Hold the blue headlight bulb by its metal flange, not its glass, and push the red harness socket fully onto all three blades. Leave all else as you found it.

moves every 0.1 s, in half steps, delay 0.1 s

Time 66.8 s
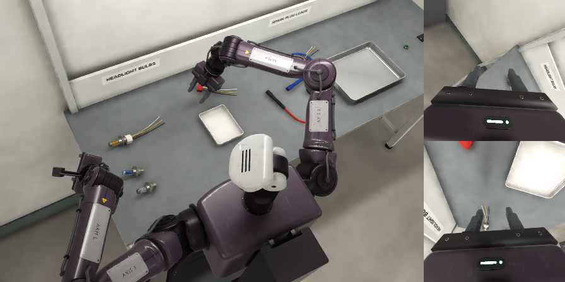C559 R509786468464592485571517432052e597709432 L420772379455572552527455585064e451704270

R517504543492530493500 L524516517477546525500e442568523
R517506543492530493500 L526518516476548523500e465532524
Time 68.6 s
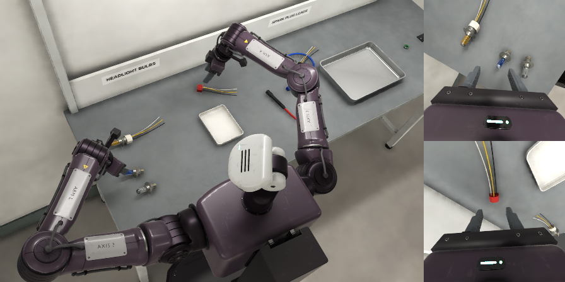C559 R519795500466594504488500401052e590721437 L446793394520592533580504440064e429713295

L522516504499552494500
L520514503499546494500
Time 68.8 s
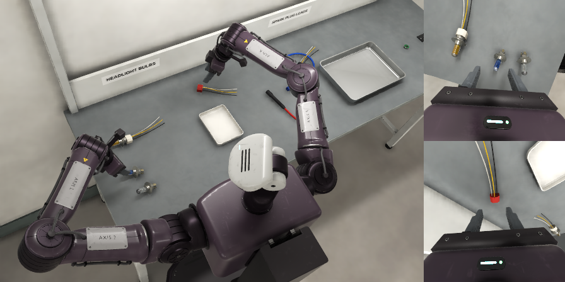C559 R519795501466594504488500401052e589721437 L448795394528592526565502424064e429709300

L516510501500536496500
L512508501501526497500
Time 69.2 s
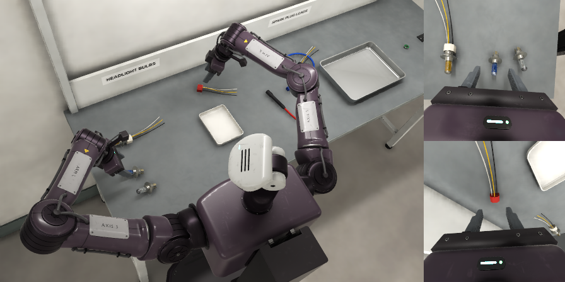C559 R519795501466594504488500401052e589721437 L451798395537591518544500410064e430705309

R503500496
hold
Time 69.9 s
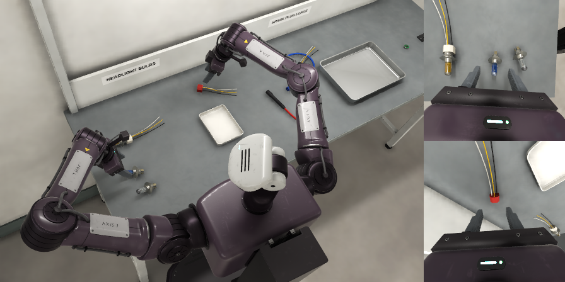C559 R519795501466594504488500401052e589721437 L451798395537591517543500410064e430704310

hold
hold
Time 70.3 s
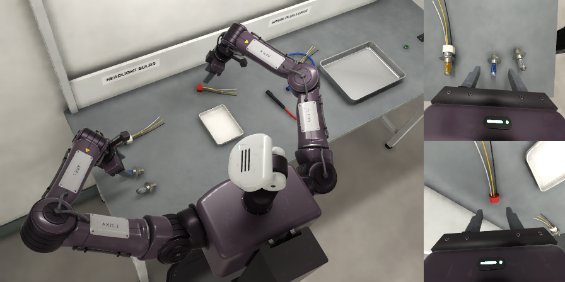C559 R519795500466594504488500401052e590721437 L452797395537591517543500410064e430704310

R501530497 L516522505
R497542499501502502500 L520530508
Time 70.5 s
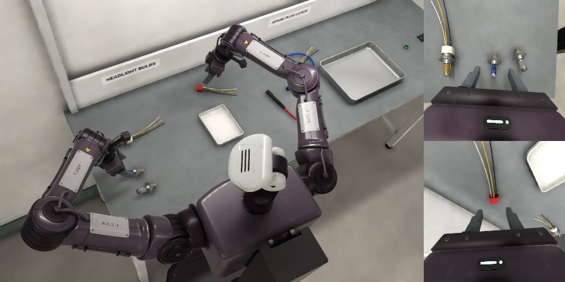C559 R519797500466594504488500401052e590722437 L453799396537591517542500409064e430705311

R494548501 L520534508502500499500
R491550500 L519538506
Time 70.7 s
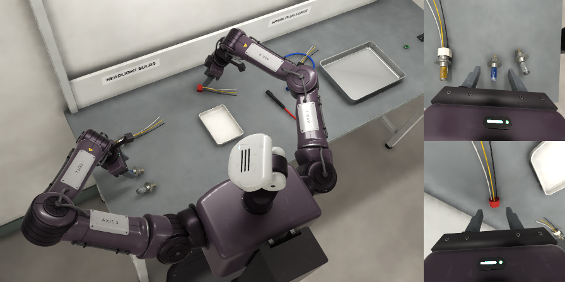C559 R518802500466594505487500401052e590724438 L455803397537591517542500409057e430705313

R488546499 L516536505
R488540499 L513532503
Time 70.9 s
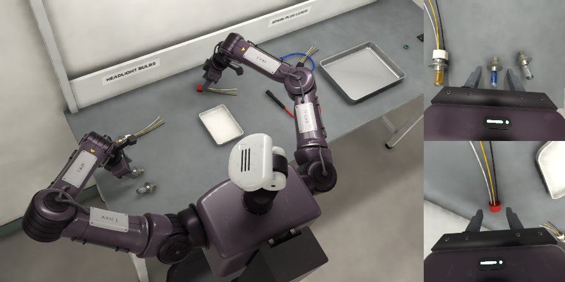C559 R517808501466594505487500401052e589727438 L457808398537591517542500409057e429707316

R493534499500500500500 L510526502
R495524498 L508518503
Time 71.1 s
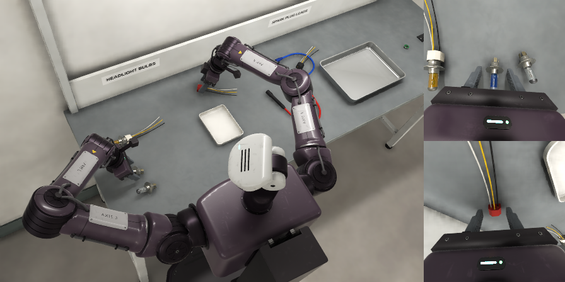C559 R515812501466594505487500401052e587730439 L458811398537591517542500409057e428708318

R498516496 L507512501
R501506497 L504506500501500502500
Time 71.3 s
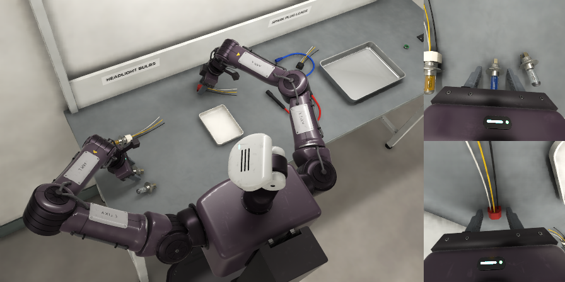C559 R514815501466594504487500401052e586732439 L458813399538591517542500409057e428708320

hold
hold
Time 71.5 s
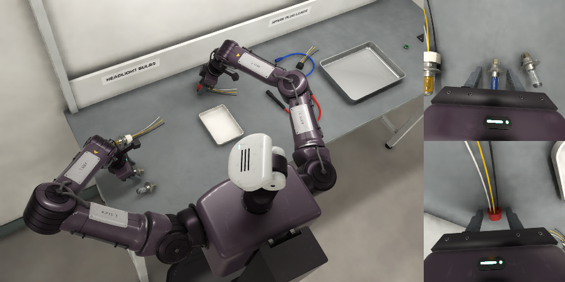C559 R514816501466594505487500401052e586732439 L459814399537591517542500409057e428708320

R504500498500500500461 L501498497500500500470
hold
hold
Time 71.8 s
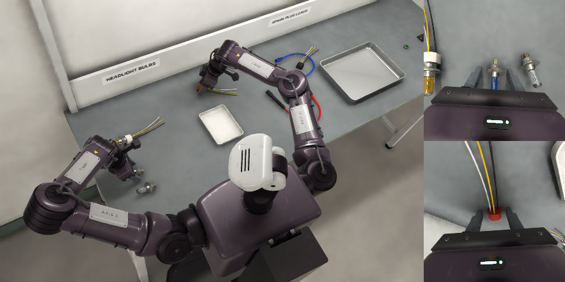C559 R514816501466594505487500401052e585732439 L459814399537591517542500409057e428708320

hold
hold
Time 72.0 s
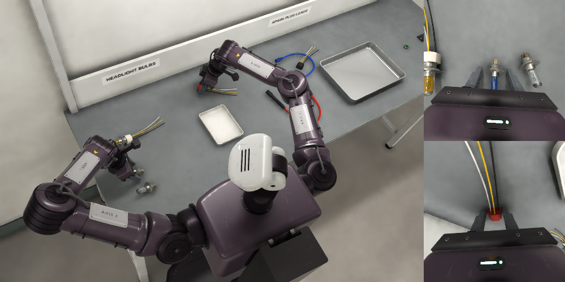C559 R514816501466594505487500401031e585732439 L458814399537591517542500409047e428708320

hold
hold
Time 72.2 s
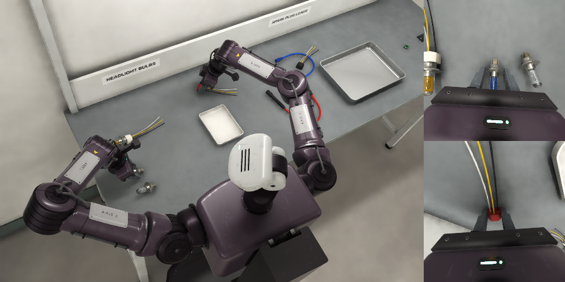C559 R514816501466594505487500401029e585732439 L458814399537591517542500409041e428708320

hold
R501480497 L502486499
R499458498 L502474499
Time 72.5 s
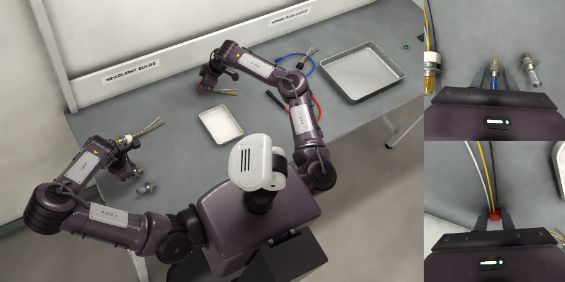C559 R514816501466594504487500401029e585732439 L458813399537591517542500409041e428708320

R495440496 L498466501
R489428492 L495462503501500502500
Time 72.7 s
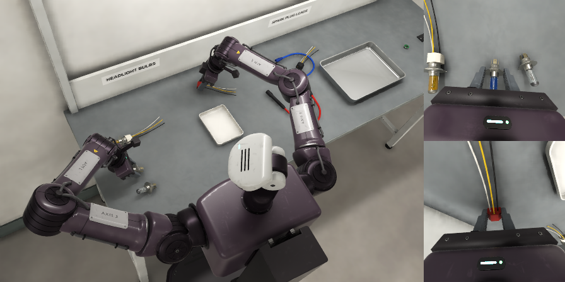C559 R514810501466594505487500401029e585730438 L458810399537591517542500409041e428707319

R473420487 L490456512510498506500
R458420483503498501500 L485456519517496512500
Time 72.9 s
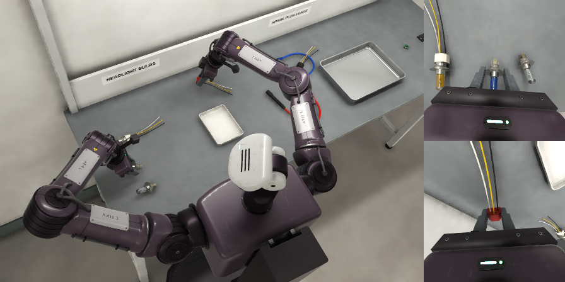C559 R512802500466594505487500401029e585726437 L457806400536591519542502409041e429706318

R448430482515486499500 L478456523524494517500
R444446483529472499500 L472454530529494521500
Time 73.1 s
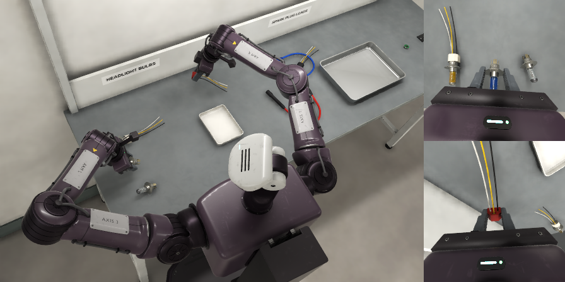C559 R506793499466594506489503401029e581722436 L455801402531591527543511411041e430705314

R438460480537464502500 L471456535530492523500e498510470
R434468480540462504500 L468460539531492520500e496514475
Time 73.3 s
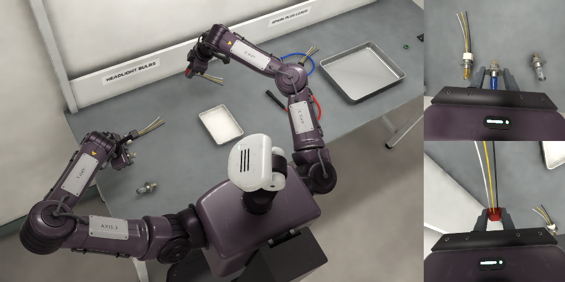C559 R499788497465593514502515401029e579718434 L452796406522590538544525414041e430705309

R427476476539462507500 L465464542531492520500e497510486
R423482472539462511500 L465466545531492522500
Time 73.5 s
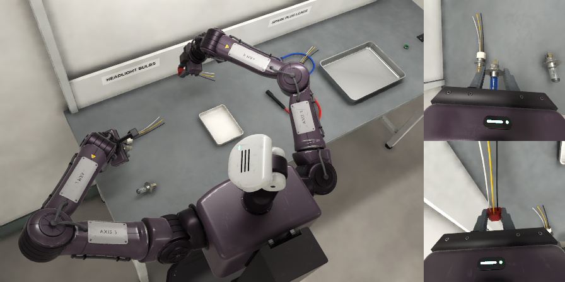C559 R491785495461589522516531406029e580716433 L448792411514586549544539419041e430707305

R419486469538462517500 L466468549531492522500
R417488466535462520500 L467468550533492521500
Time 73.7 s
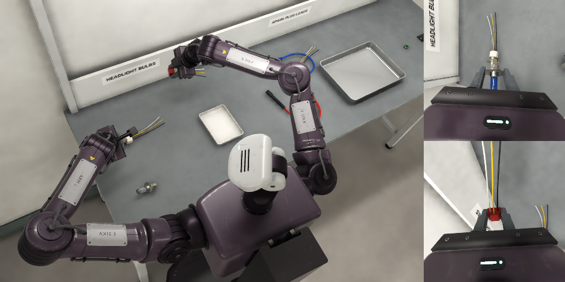C559 R482783491453583529528545415029e580714433 L443788416505580559543552426041e429708304

R417494461533462521500 L469472549532492519500
R417496459532462524500 L469476549532492519500
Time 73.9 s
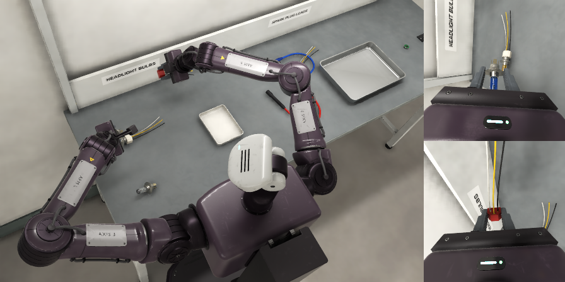C559 R472782487442575532536558427029e580715433 L440785422497573569540564434041e429709304

R419498456530462528500 L472478550533494521500
R422500452527462531500 L476480550531494520500
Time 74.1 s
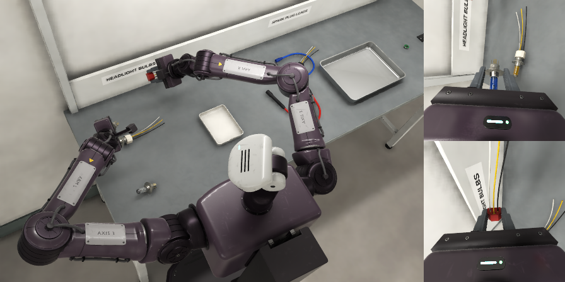C559 R462782483431566531540570441029e580717434 L436783428490563577537574444041e428710305

R426498448524462535500 L482484549531492520500
R433498444521462537500 L488486547531494518500
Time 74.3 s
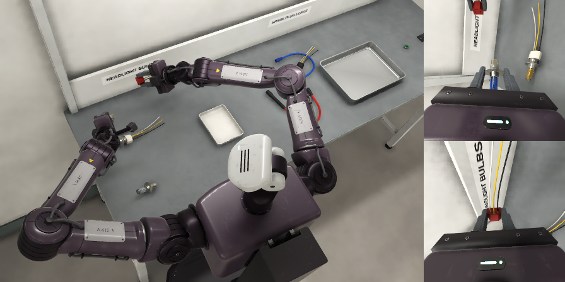C559 R453782477420554526539580454029e579721435 L433781433483553583532583454041e427711307

R440498443516462537500 L493488539529496517500
R447496444514462536500 L498490532525496514500
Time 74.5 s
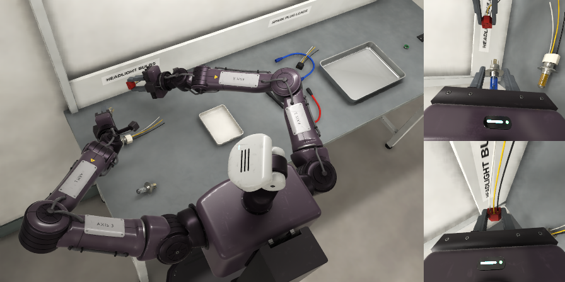C559 R446782471410541517533588465029e578727436 L431780439478542588527589464041e426712311

R462492447509468531500 L500494527520496512500
R475492455506476524500 L503496523513496509500
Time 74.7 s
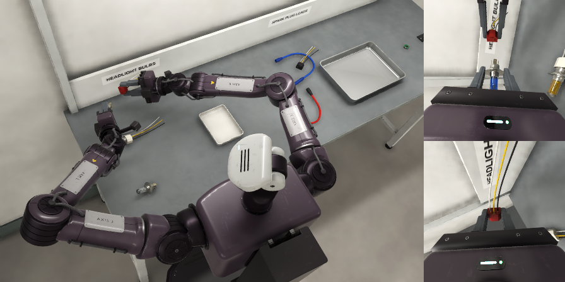C559 R440781465404528506526593474029e575734437 L431779442475533591523593473041e425714316

R483494462503488514500 L509496518509498504500
R490494471501496506500 L509498513
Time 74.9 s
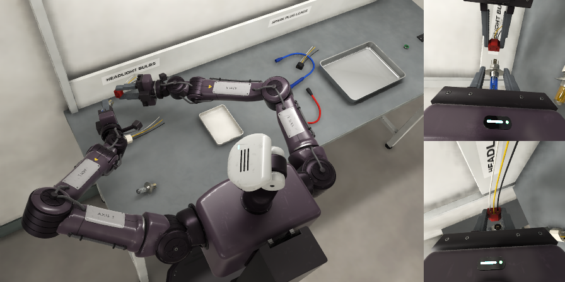C559 R437781460402521499521595477029e574738437 L431779445473528592521595477041e425714320

R495496482 L505498506
R501498493 L503498501
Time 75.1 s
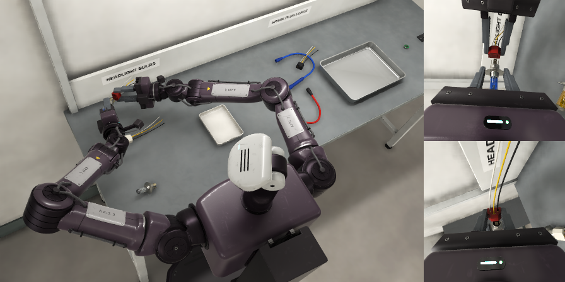C559 R436780458402519498519596477029e573739437 L432779446472527592520596478041e426714323

hold
hold
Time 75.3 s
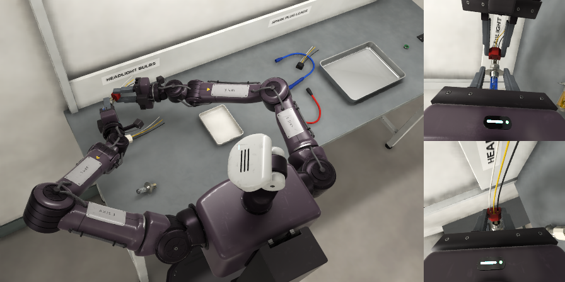C559 R436780457402519498519595477029e572739436 L432779446472527592520595478041e426714323

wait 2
L504498498
R503496501
hold
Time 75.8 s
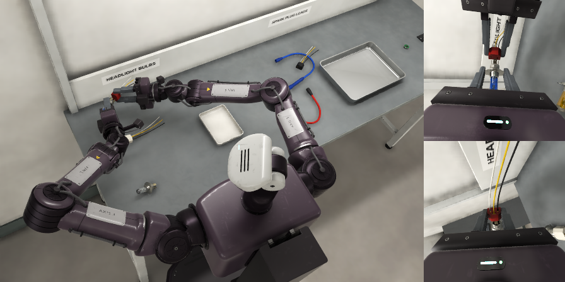C559 R436780457402519498519595477029e572739436 L432779446472527592520595478041e426714323

R504496498
hold
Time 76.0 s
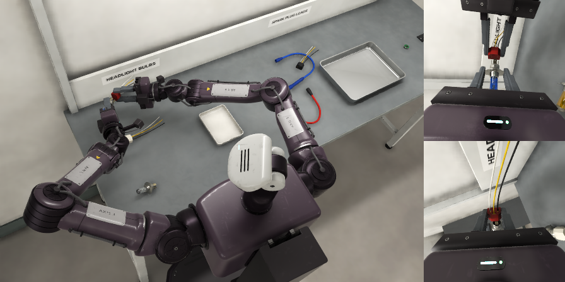C559 R436780458402520498519595477029e572739436 L432779446472527592520595478041e426714323

hold
R502500495504500500500
R500502491506502499500
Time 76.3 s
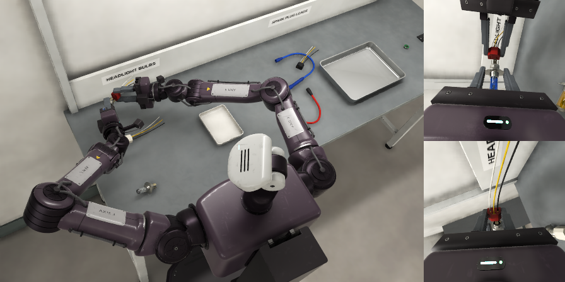C559 R436780458402520498519596478029e572739436 L432779446472527592520595478041e426714323

R501500488
R501498488
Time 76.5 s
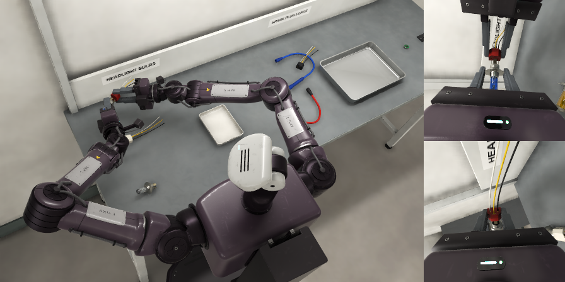C559 R435781457402520500520596480029e572739436 L432779446472527592520595478041e426714323

R501496493
R502496495
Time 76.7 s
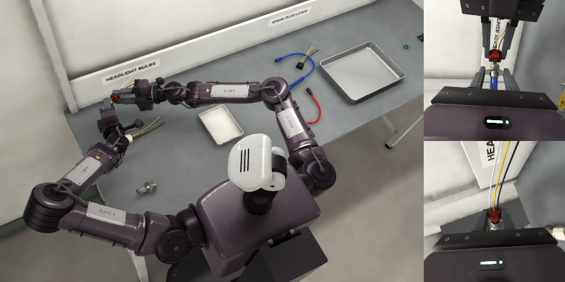C559 R435781455402520500520596480029e572738436 L432779446472527592520595478041e426714323

R503498496
R502498495
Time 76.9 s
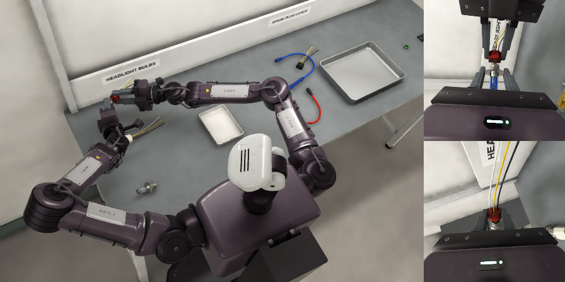C559 R435780455402520500520596480029e572738436 L432779446473527592520595478041e426714323

R500496491501498502500 L503498501
R499496489
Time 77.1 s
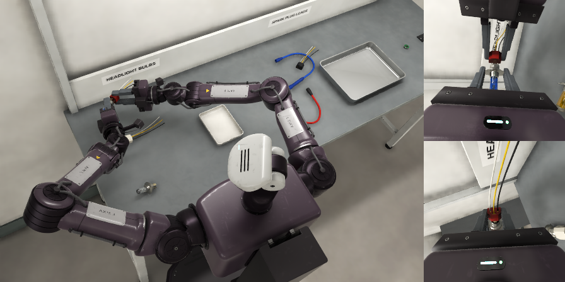C559 R435780455402520500520596480029e572738436 L432779446473527592520595478041e426714323

R499496485498498501500 L505498502
R497496481498496501500 L506496504500502500500
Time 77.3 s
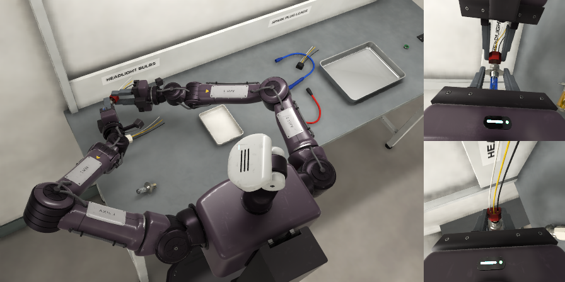C559 R434781455402520500519596480029e572738436 L432779446472527592520595478041e426714323

R495494478 L507496505
R494494476 L508496507
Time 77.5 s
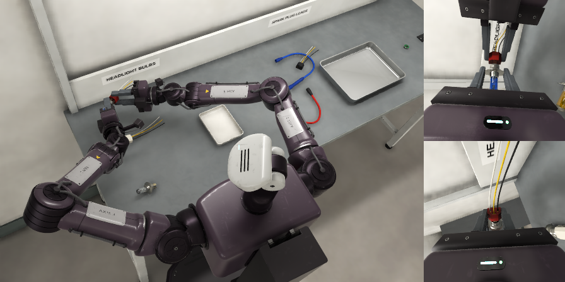C559 R434780454402520500519596480029e572738436 L432779446472527592520595478041e426714323

hold
R496496479498494501500
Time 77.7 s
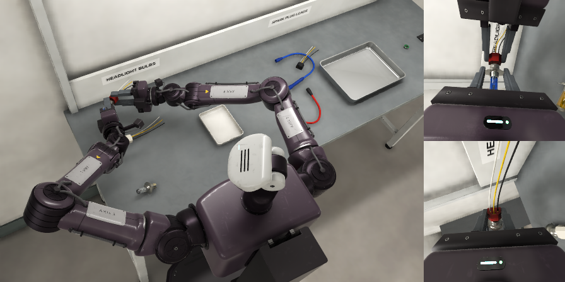C559 R434780454402520500519596480029e572738436 L432779446472527592520595478041e426714323

hold
hold
hold
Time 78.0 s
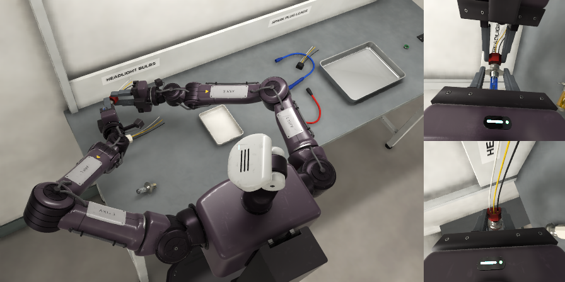C559 R434780454402520500520596480029e572738436 L432779446472527592520595478041e426713323

R497498477506492499500 L509494509
R496498475512490496500 L507492510
